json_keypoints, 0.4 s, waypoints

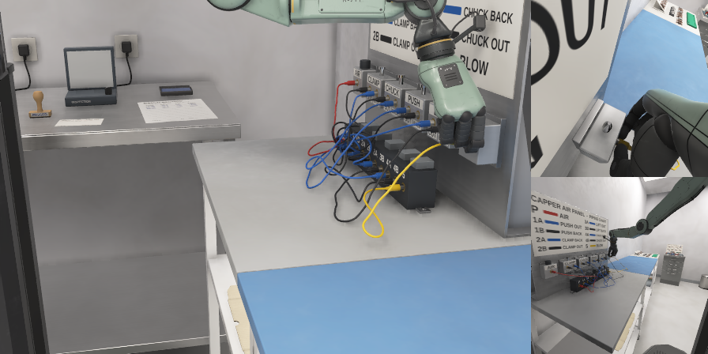R 764 -288 159, 22 30 -93, 0 -95 -31, 0, tips 19 42 128, 24 69 132, 8 54 76, -14 52 68. Base. Camera 218 -1326 477, 17 93 -32, 98 -18 -1
{"arm": {"points": [738.5, -323.4, 270.9, 764.5, -278.0, 162.4, 764.4, -297.4, 156.2], "thumb": [19.1, 41.7, 128.1], "index": [24.2, 68.7, 131.7], "middle": [8.4, 53.7, 75.8], "ring": [-13.6, 51.6, 67.6]}, "base": [0.0, 0.0, 0.000]}

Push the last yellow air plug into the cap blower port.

{"arm": {"points": [740.3, -322.5, 270.3, 765.9, -271.9, 163.4, 765.9, -301.8, 153.9], "thumb": [20.8, 34.0, 129.1], "index": [23.2, 77.2, 130.3], "middle": [8.4, 52.2, 81.8], "ring": [-13.6, 49.6, 72.6]}, "base": [-0.1, 0.0, -0.001]}
